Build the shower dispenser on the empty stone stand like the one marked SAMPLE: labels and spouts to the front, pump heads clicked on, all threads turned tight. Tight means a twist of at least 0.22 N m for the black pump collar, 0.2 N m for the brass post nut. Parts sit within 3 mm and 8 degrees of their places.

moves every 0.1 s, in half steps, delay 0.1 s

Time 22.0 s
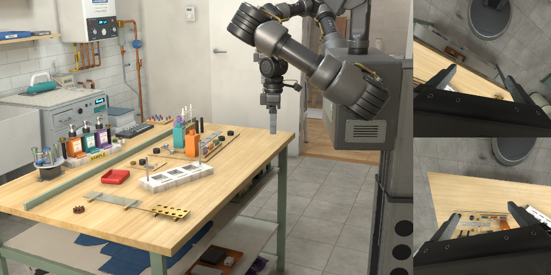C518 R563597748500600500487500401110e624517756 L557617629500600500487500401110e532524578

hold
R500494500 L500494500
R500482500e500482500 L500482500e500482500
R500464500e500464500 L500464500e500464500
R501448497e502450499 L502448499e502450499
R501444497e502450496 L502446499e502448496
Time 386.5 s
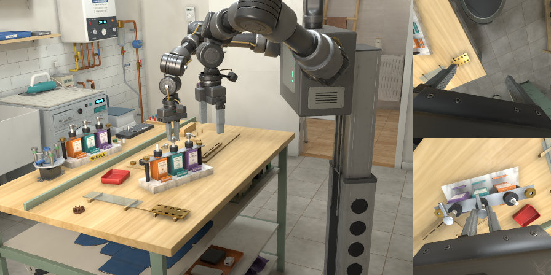C518 R465639672500600499422499437021e494544721 L503599576500600500541500409110e533511525

R502494499
R502484499
R499470503502502499509
R497456514502504499500
R494454535500512500500
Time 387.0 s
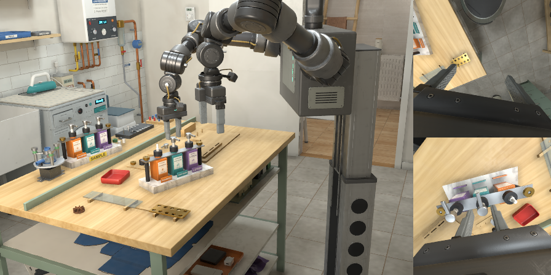C518 R465636673500600500422500437040e494542721 L503599576500600500541500409110e533511525

R489472565500524500500
R484500595499534498500
R480528618499542498500
R476548630500546500500
R475556632500550500500
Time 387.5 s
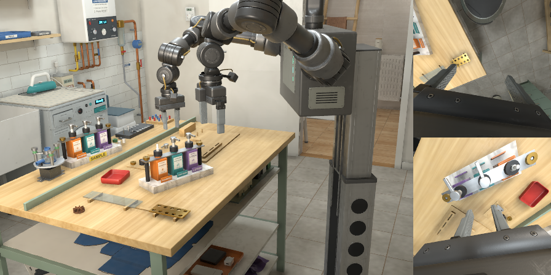C518 R462632690500600500410500456040e496540735 L504599576500600500541500409110e533511525

R477558632500550500500
R478556629500548500500
R478556629501548502500
R477558632501548502500
R476558630500548500500
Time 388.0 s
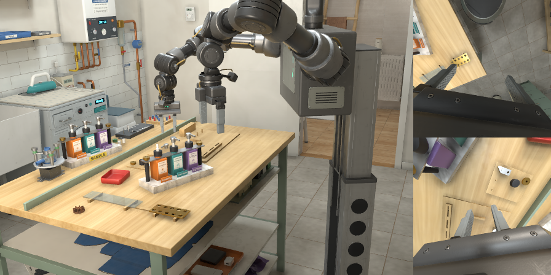C518 R456646722500600500400500497040e501550755 L503599576500600500541500409110e533511525

R476558630502548499500
R477560627502548499500
R478560618501544502500
R482554597501536502500
R488540567501524502500
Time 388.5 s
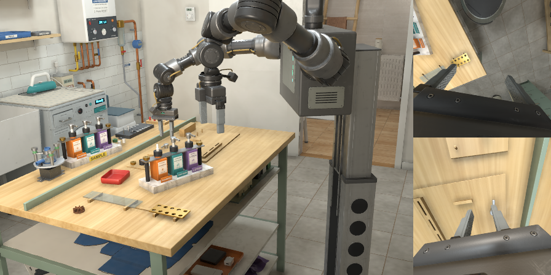C518 R451659752501600500406501534040e504563761 L503599576500600500541500409110e533511525

R491524538501514502500
R495510515
hold
hold
hold
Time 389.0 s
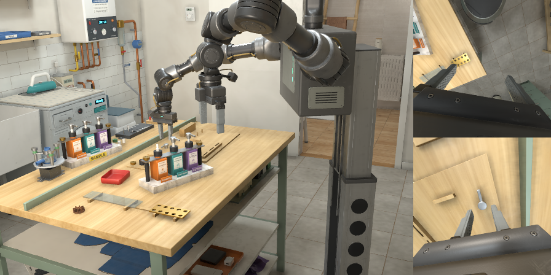C518 R449667764500600500412500548040e504569760 L503599576500600500541500409110e533511525

R500502500500510500500
R500506500500520500500
R499512498500528500500
R499516498500532500500
R499526498500528500500
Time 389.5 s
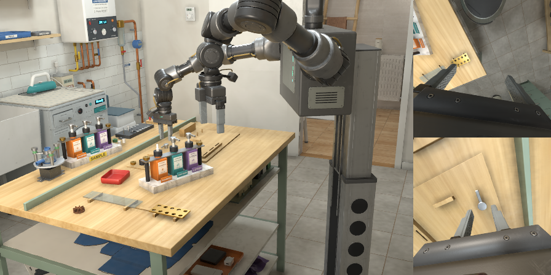C518 R449668764500600500418500557040e504570759 L503599576500600500541500409110e533511525

R498534501502520499500
R500538500500510500500
R500534500500504500500
R501522502
R500512500500500500460
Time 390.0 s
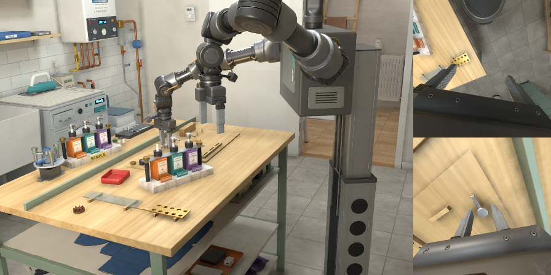C518 R449676764500600500428500569040e503577754 L503599576500600500541500409110e533511525

hold
hold
hold
hold
hold
R500490500
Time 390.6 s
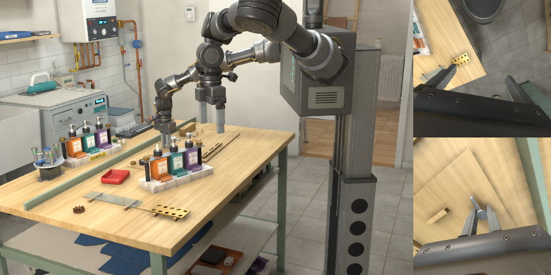C518 R449677764500600500428500569022e503579752 L503599576500600500541500409110e533511525

R500476500
R499456498
R501442491500496500500
R502434471500490500500
R502436445500482500500
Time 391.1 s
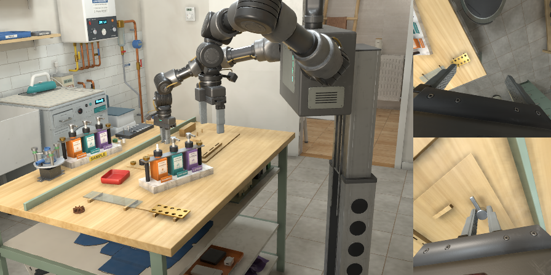C518 R448671764500600500428500569021e504573757 L503599576500600500541500409110e533511525

R504444417500474500500
R503450393499466498500
R502454379499460498500
R502456374499460498500
R502456374500458500500
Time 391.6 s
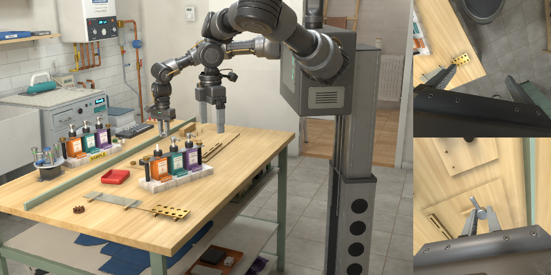C518 R449657746500600500415500553021e502561758 L503599576500600500541500409110e533511525

R504458374500458500500
R503458376500460500500
R503458376500460500500
R504456374499458498500
R503456376499460498500
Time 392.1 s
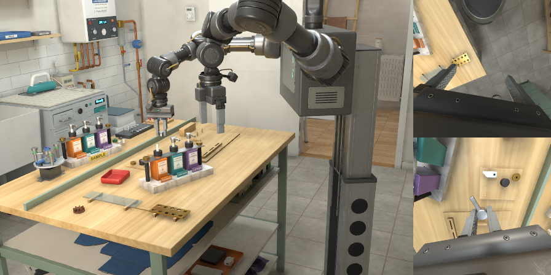C518 R449646715500600500402500520021e496554743 L503599576500600499541500409110e533511525

R503456376500460500500
R502458374500460500500
R504462374500458500500
R504470378500460500500
R502488392498464501500
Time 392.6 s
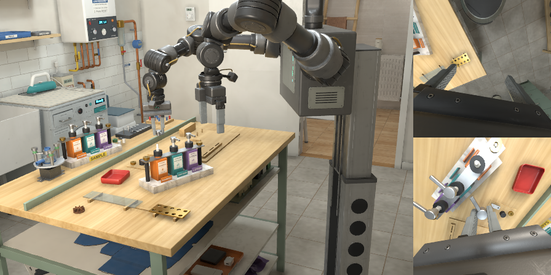C518 R450636684500600501401501485021e493547719 L503599576500600499541500409110e533511525

R503506409498470501500
R502516439498480501500
R501516465500488500500
R500512489
hold
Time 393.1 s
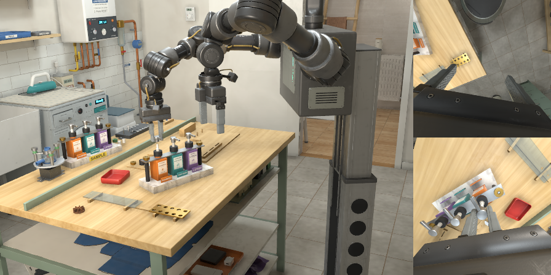C518 R451636660500600500409500459021e494548700 L503599576500600500541500409110e533511525

hold
R500498500
hold
hold
hold
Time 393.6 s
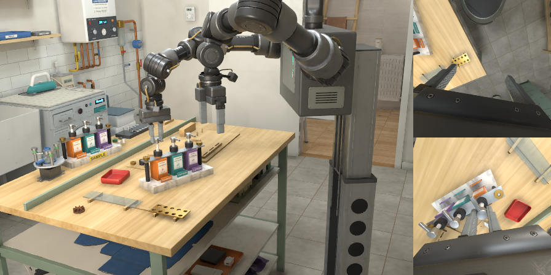C518 R451636660500600500409500459021e495548699 L503599576500600500541500409110e533511525

R501502502
R501506502
R501508502
R500508500
R500508500
R500510500
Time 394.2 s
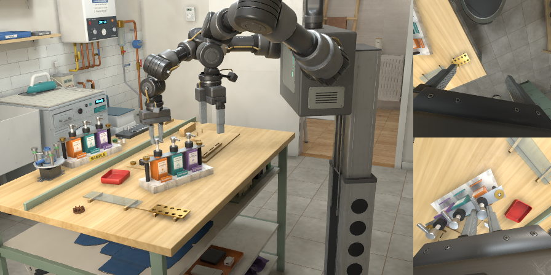C518 R451637660500600500409500459021e494549699 L503599576500600500541500409110e533511525

R500510500
R500512500
R500510500
R500508500
hold
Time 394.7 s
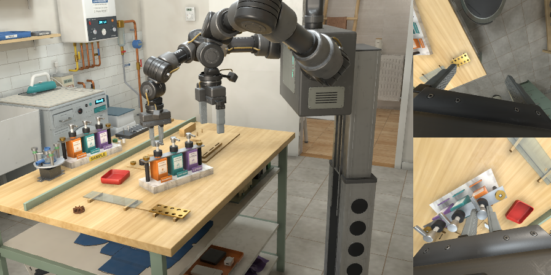C518 R451640660500600500409500459021e494550699 L503599576500600500541500409110e533511525

R500500500
hold
hold
hold
hold
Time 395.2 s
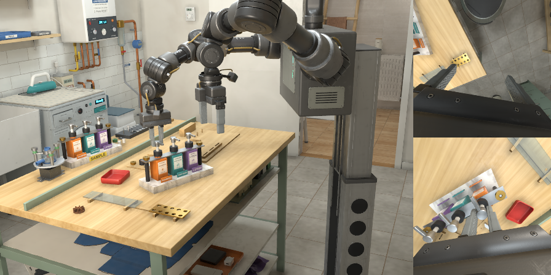C518 R451640660500600500409500459021e494550699 L503599576500600500541500409110e533511525

hold
R500502500
R499506498
R500512500
R500518500
R500524500
R499530498
R499530498
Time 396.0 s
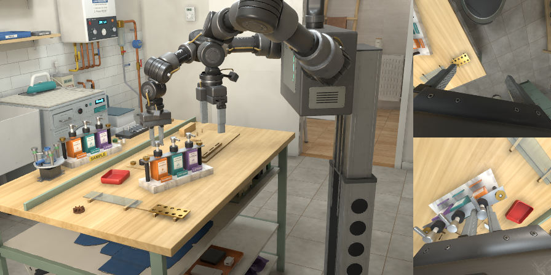C518 R451640660500600500409500459021e494551698 L504599576500600500541500409110e533511525

R499532498
hold
hold
hold
hold
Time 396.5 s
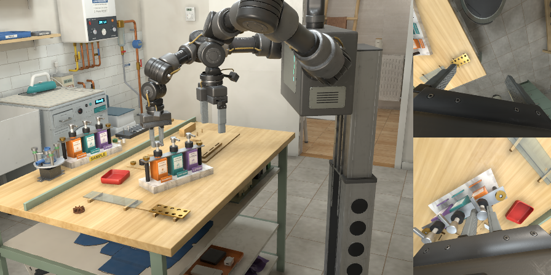C518 R451641660499600500409500459022e494552698 L504599576499600500541500409110e533511525

R500524500
R500520500
R500512500
R500504500
R500500500
R500498500
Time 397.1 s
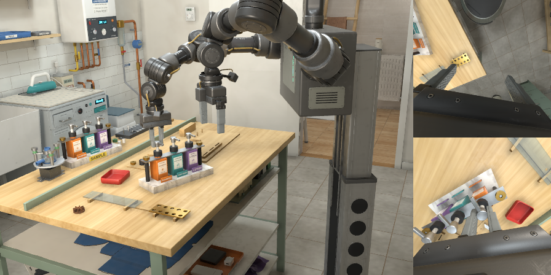C518 R451641660500600500409500459021e494551699 L504599576500600500541500409110e533511525

hold
hold
hold
R500496500
R500494500
hold
hold
hold
R502498499500500500500
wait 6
R500500500
R500500500500500500511
hold
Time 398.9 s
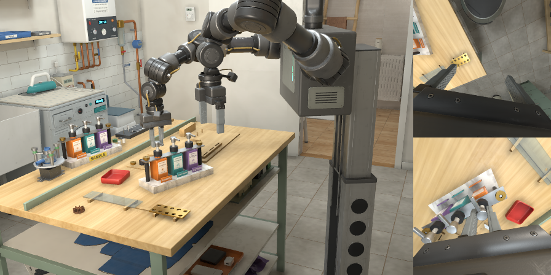C518 R451641660500600500409500459021e494551699 L503599576500600500541500409110e533511525

hold
hold
R501496502
R503486501
R503472501
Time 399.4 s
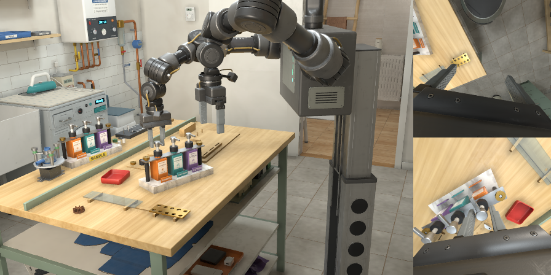C518 R451640660500600500409500459032e494551699 L503599576500600500541500409110e533511525

R505454502
R513440506500500500537e502448516
R533436513e502436544
R557438525e504430565
R583446536e508432585
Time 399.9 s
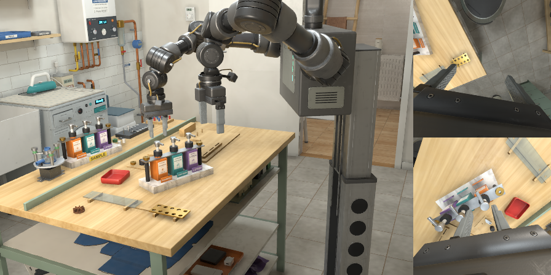C518 R452631661499600500409500459042e495541704 L503599576500600500541500409110e533511525

R601454544e512440590
R605460542
R590466538
R563476524
R538488515e509480522
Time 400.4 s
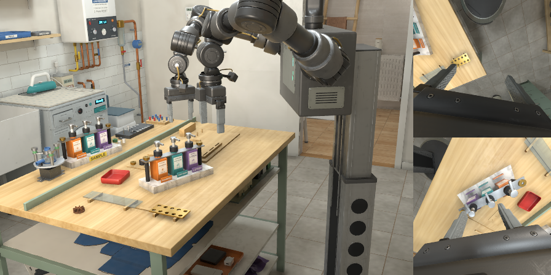C518 R476618671499600500409499459069e497527724 L504599576500600500541500409110e533511525

R517496506e506484509
hold
hold
hold
hold
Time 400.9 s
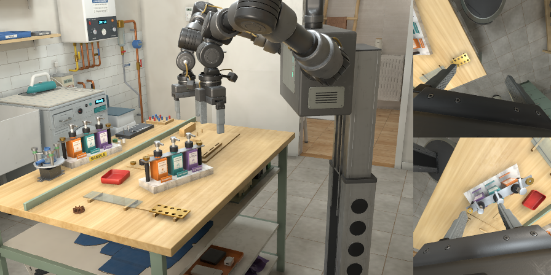C518 R481616673499600500409499459069e498525727 L503599576500600500541500409110e533511525

hold
hold
hold
hold
hold
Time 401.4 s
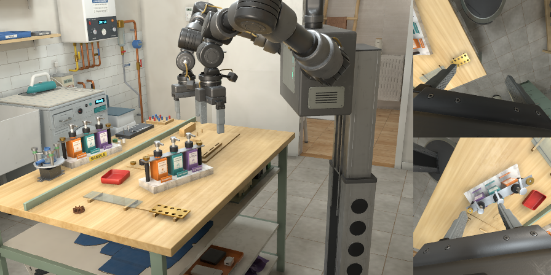C518 R481616673500600500409500459069e498525727 L503599576500600500541500409110e533511525

done
